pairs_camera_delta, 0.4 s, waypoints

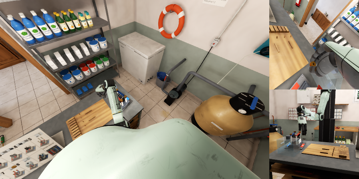R -312 62 895, 0 57 82, -92 -32 22, 16, tips 19 37 148, 31 71 150, 8 73 150, -13 52 68. Base. Camera 940, 0 -58 -82

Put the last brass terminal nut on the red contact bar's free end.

position x=+51 y=-37 z=-6 rotation rx=-0.6 ry=-12.3 rz=-17.3 grip=-14 thumb thumb_x=+1 thumb_y=+8 thumb_z=-2 index index_x=+0 index_y=-3 index_z=-1 middle middle_x=+0 middle_y=-4 middle_z=-2 ring ring_x=+0 ring_y=+0 ring_z=+1 | base forward=+0 left=+0 turn_left=+0.0
